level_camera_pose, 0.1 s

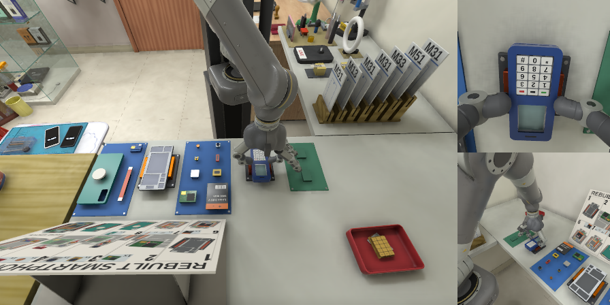R 81 544 364, 0 100 0, 100 0 1, 45, tips 0 -37 159, 30 112 167, 0 32 160, -30 112 167. Base. Camera 586, -3 80 60, 100 4 0
R520636341500600500600500501045t500500500i500500500m500500500r500500500 B500500500

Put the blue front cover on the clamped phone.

R520636341500600500600500501043t500502499i500502499m500498500
